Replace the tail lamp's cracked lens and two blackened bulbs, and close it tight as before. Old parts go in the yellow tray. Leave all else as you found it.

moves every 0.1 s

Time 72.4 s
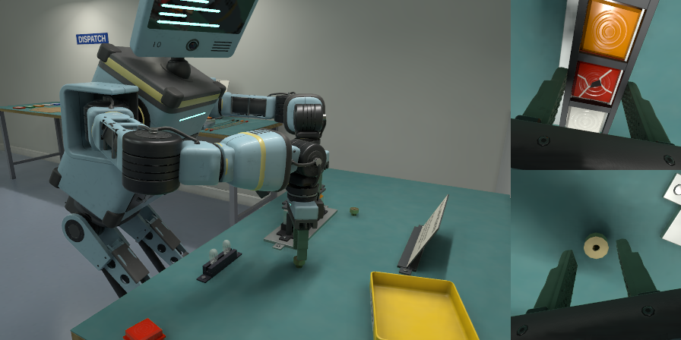C516 R527603441500600500494500600042e459541404 L536590496500600500586500450056e529539573

R501451505500503501521 L505469513e504481511
R503460515500516500500e508480505 L511481530
R504476526499531500500 L516496545
R506488535499541500500 L518502550
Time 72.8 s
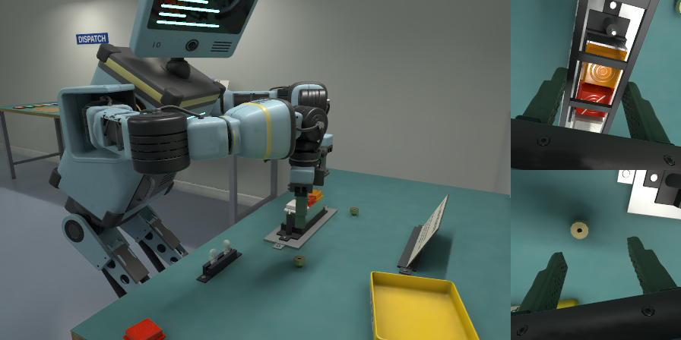C516 R528586449500600500526500597063e463533407 L542582511500600499586500450056e532534585

R507498539500545500500 L517505548
R507500540500546499500e524497520 L517503545
R507500541500546499500e523496521 L516503545
R507500542500547499500e523496523 L516503547
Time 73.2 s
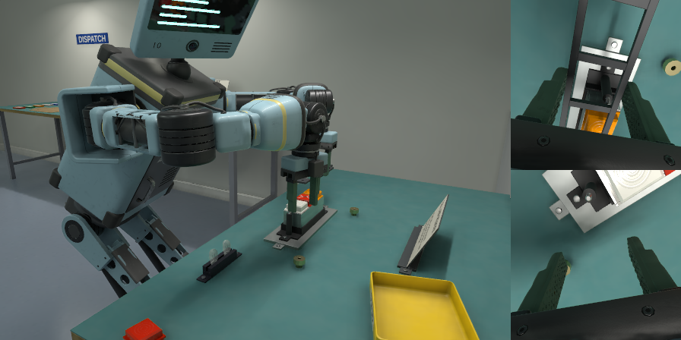C516 R531585468500600500582500557063e473532415 L549584532500600499586500450056e532536604

R507500542500548499500 L517503547
R507500542500549500500 L518503547
R507500542500549500500 L518503547
R507500541499548499500e520497529 L517506546e488500536
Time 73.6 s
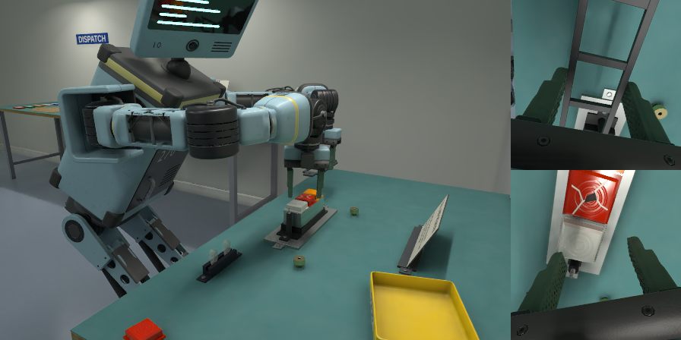C516 R534586486500600500599500486063e482532427 L557586553500600499587500450056e528538622

R506500536500542499500e517495526 L514519540e489504528
R505500528500532499500 L511533530
R503500515500518500500 L506544516
L502547505
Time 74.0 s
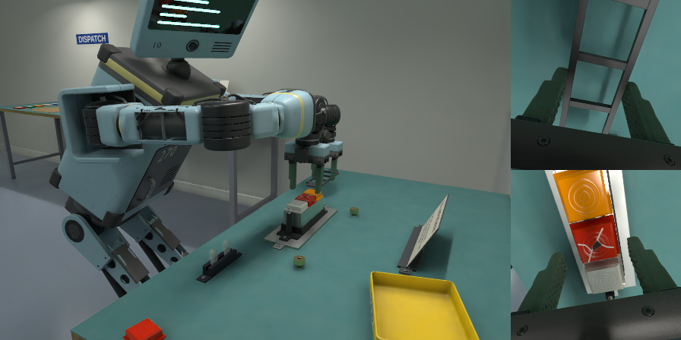C516 R536586496500600499586500449063e488530436 L560601564500600500586500450056e524543632

L500537499
L500524499
L500515500
L500510500
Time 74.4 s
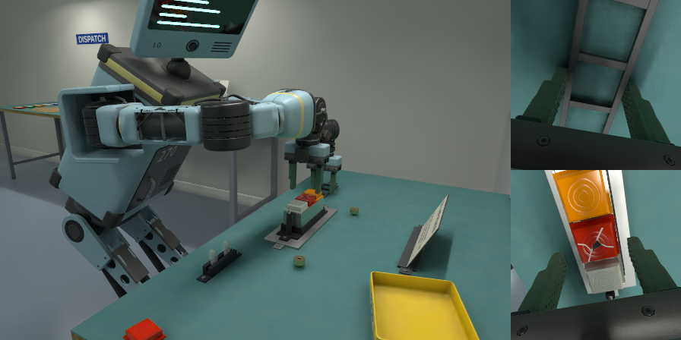C516 R535586496500600500586500449063e488530436 L560611564500600500587500450056e523548631

L500505499
hold
hold
L500503500500499500521
hold
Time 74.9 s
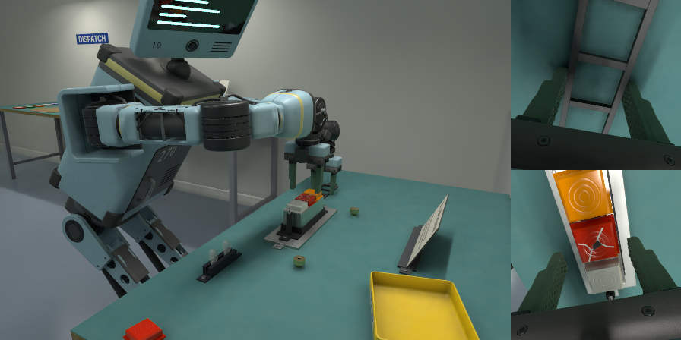C516 R535585496500600500586500449063e488531436 L560612564499600500587501450060e523549631

hold
hold
R500503500
R500507500500501500500
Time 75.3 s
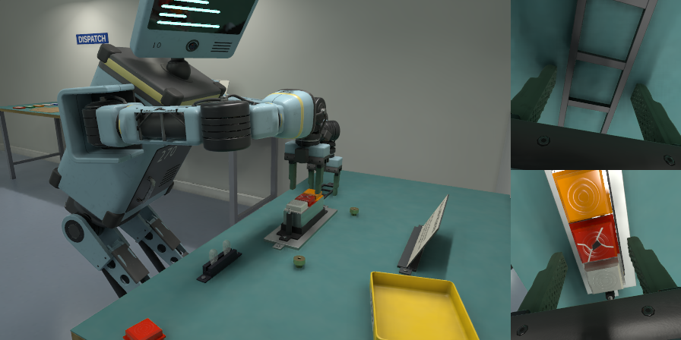C516 R535586496500600500586500449063e488531436 L560612564500600500587500450077e524549631

R500511500
R501512500
R501512500
R500511500
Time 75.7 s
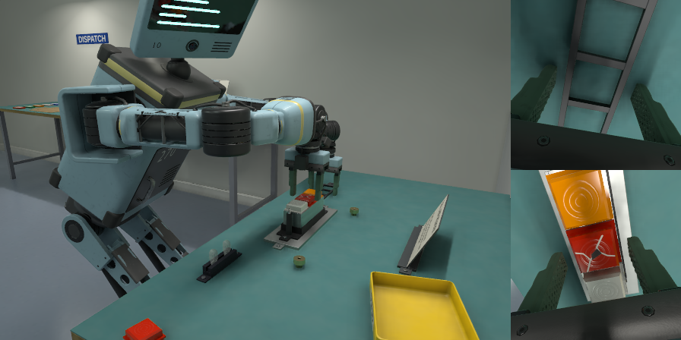C516 R536591496500600500586500448063e488534436 L560612564500600500587500450077e524549631

R500508500
R500504500
hold
hold
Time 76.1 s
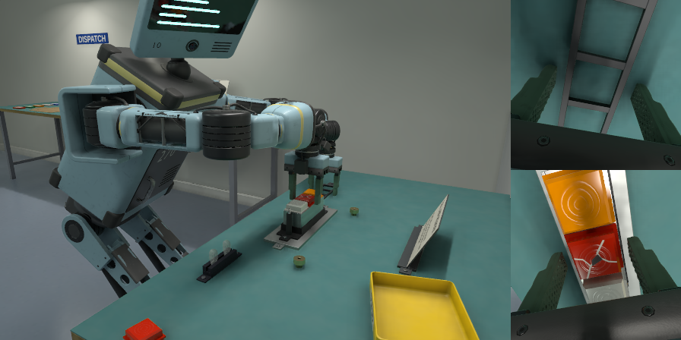C516 R535593496500600500586500448063e488535436 L560612564500600500587500450077e524549631

R500500500500500500477
hold
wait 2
R500500501500500500497
hold
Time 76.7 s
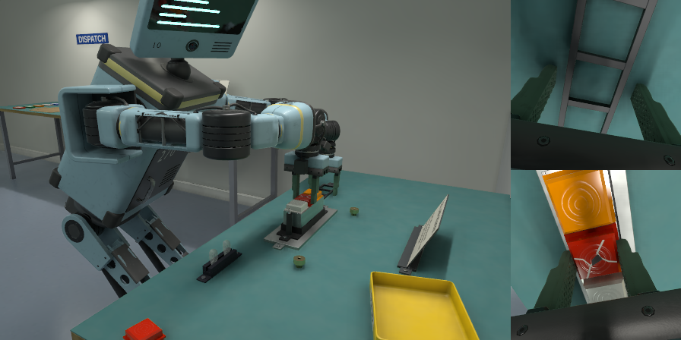C516 R535593496500600500586500448042e488535436 L560612564500600500587500450077e524549631

hold
R501500500
hold
R500498500 L499501500
R500491500 L499492500e500493502
R500481500 L499479501e501488502
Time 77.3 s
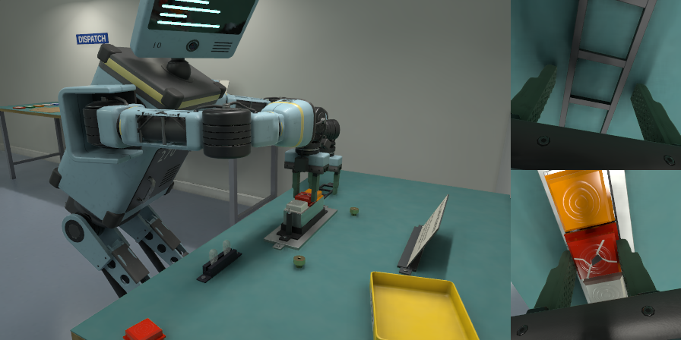C516 R536590496500600500586500449042e488534436 L560609564500600500587500450077e524548631

R501471498 L500462501e501483503
R502468492500500499500 L499453498500500500495e502481500
R509479473499500497500 L496453488e505481492
R516493455498500496500 L491460475e508483484
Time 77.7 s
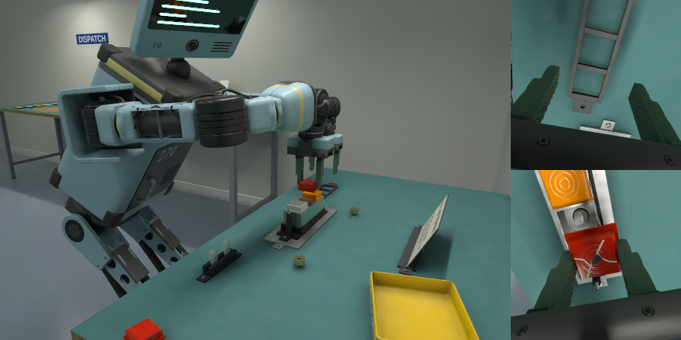C516 R538580488503600499586497449042e486528433 L559590561500600500587500450072e525540630

R519501446498500496500 L486477461e511490474
R519503445498500495500 L483492452e513497463
R519503446498500495500 L482499449e512499459
R518504446497500495500 L481501448e510500456
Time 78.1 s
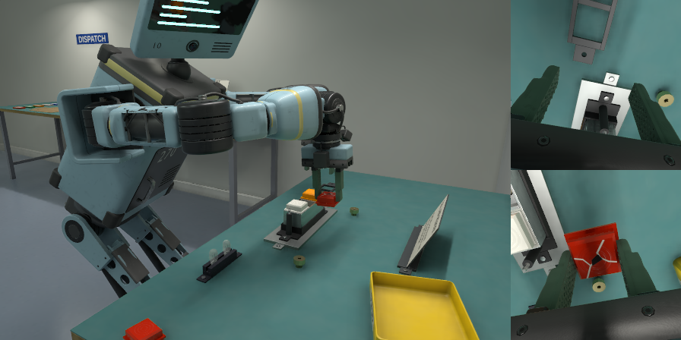C516 R547581464510599496585489449042e480529423 L552586539499600500587501450072e530537615

R518504446497500495500 L481501448e507500456
R519503446498500494500 L481500448e505499453
R519503447498500494500 L481500448e502499453
R518504447498500495500 L482500449
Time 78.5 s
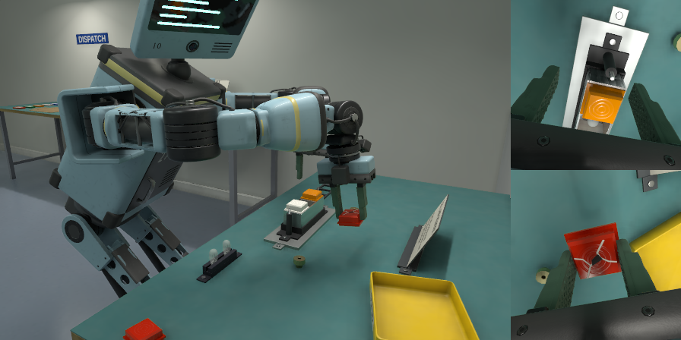C516 R556582440518598493584480449042e475531417 L543586516499600500587501450072e533537594

R519503446497500495500e495501495 L482500450
R518504447497500495500 L483501453
R518502448498500495500 L487500464499500499500
R517505452498500495500 L491500475
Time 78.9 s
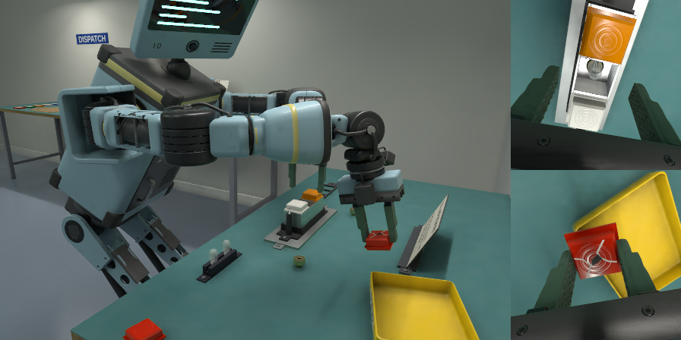C516 R564584416525596489582473450042e474532416 L537586498500600500587500450072e530537575

R512510468498500496500 L496500488
R506514485 L499500497
R503510496
hold
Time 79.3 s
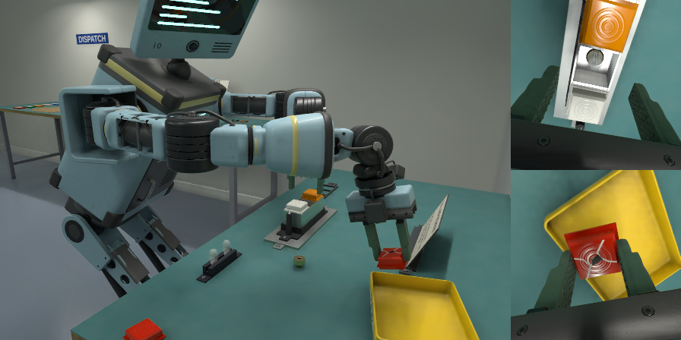C516 R567588410528595488582470451042e475535417 L536586496500600500587500450072e529537572

R500500500
hold
R501501499500500499500 L500502500
R506506495499500497500 L500509500500501500500
R512511489498500496500 L499518500
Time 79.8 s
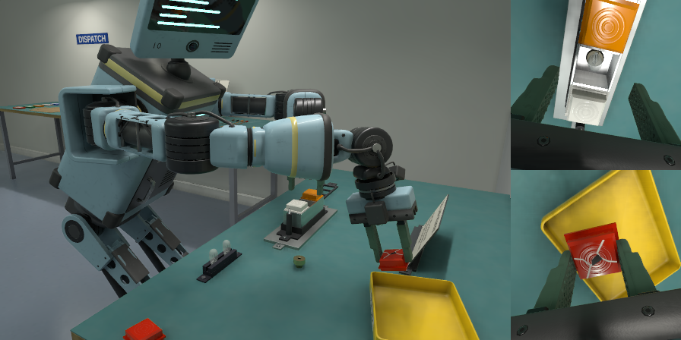C516 R568589409530595487581468451042e475536417 L536588496500600500587500450072e529538572

R516515485497500495500 L500523500
R516516485497500494500 L500524500e500508500
R510516490498500496500 L500522500e499508500
R503515495 L500517500500501500500e499509500
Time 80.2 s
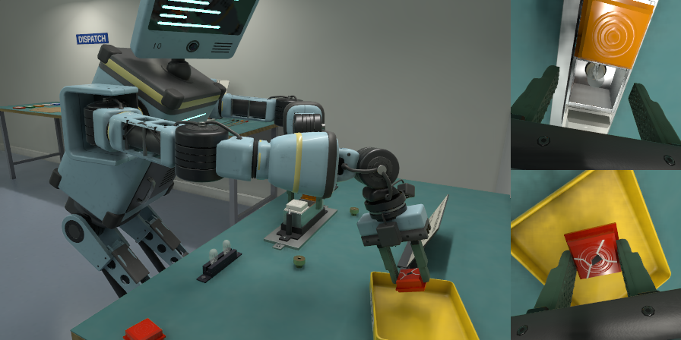C516 R574596403536592484578461452042e478541421 L536598496500600500586500450072e529542572

R501515499499500499500 L500510500
R500516501 L500504500500500500476
R500514501
R500513500
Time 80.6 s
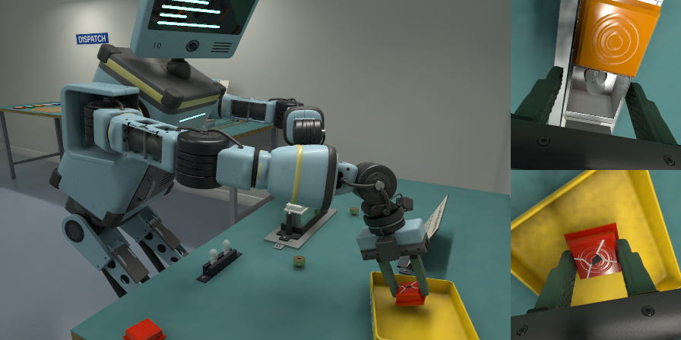C516 R574603403537591483578460452042e478544421 L536600496500600500586500449058e529544572

R500507500
L500500500500500500496
hold
hold
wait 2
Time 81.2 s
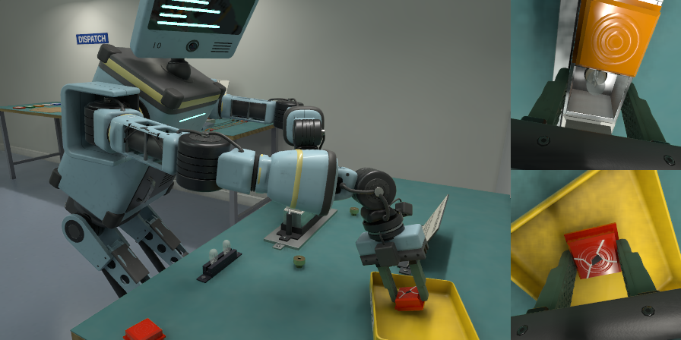C516 R574605403537591483578459452042e478545422 L536600496500600500586500449050e529544572

R500500500500500500513
hold
hold
hold
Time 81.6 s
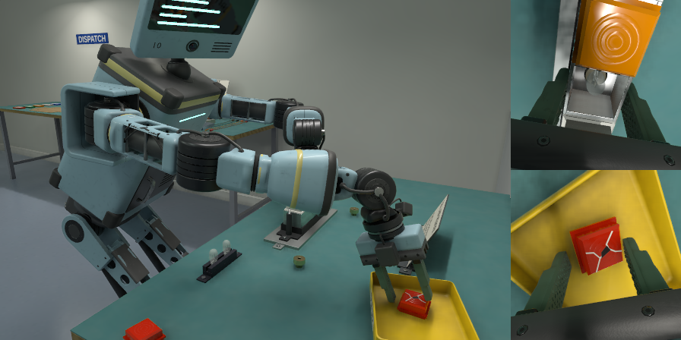C516 R574605403537591483578459452055e478545422 L536600496500600500586500449050e529544572

R500494500 L500495500
R500483500 L500487500
R499469502500500500483e498481495 L500479501
R497457507e495474492 L499476501
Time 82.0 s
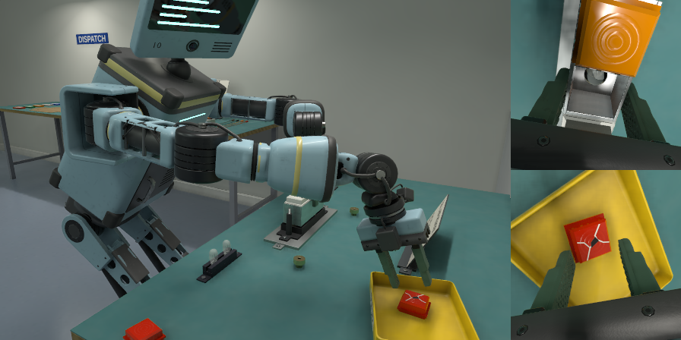C516 R574595404537591483578459452039e478541420 L536594496500600500586500449050e529541573

R490459519501500502500 L500476500
R480476535503500505500 L500476500
R475491547503500507500 L501473502
R473498552503500508500 L505467506
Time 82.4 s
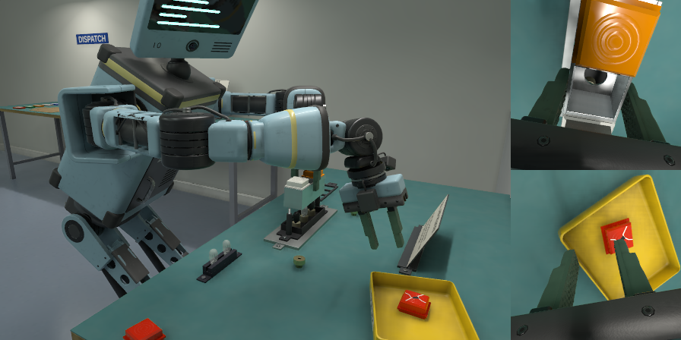C516 R565586420530594486581467451038e473534415 L537582496500600500586500449050e529536573

R472500553503500508500 L514472517
R472501553504500507500e500493499 L527486532e506491529
R472501553504500507500 L535497543e507496538
R472501553503500507500 L537500545e506500537
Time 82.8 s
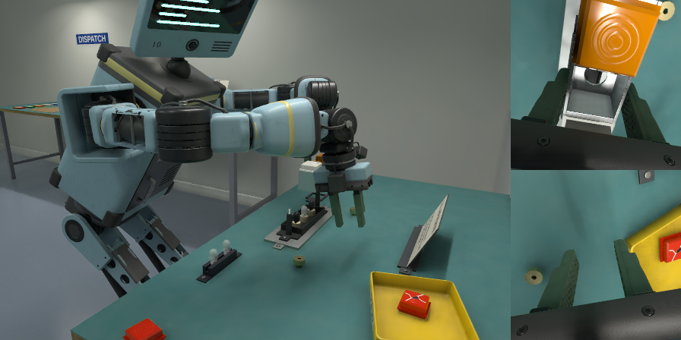C516 R552585443520598491584478450038e472531414 L549577511500600499586500449050e532532584

R472502554503500508500 L537501545e504502535
R472502553504500508500 L537501544e502501532
R473499554504500507500 L538499544e500499530
R472501553504500507500 L537501545e499500528
